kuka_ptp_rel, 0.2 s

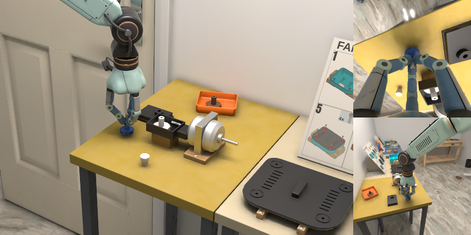R joints -51 39 85 -9 51 3, 335 447 895, -1 0 -100, 60 80 0, 3, tips 0 -9 146, 9 5 146, -8 5 146. Torso joints 254. Camera 1320 -379 1650, -60 62 -50, 70 71 3

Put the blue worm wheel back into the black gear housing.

PTP_REL {A1 -0.05, A2 -0.53, A3 -0.33, A4 0.10, A5 0.85, A6 -0.11}
GRIP(0.0)
SET_thumb({thumb_x 0.0, thumb_y 2.3, thumb_z -1.3})
SET_index({index_x -2.6, index_y -1.1, index_z -1.7})
SET_middle({middle_x 2.0, middle_y -1.4, middle_z -1.6})
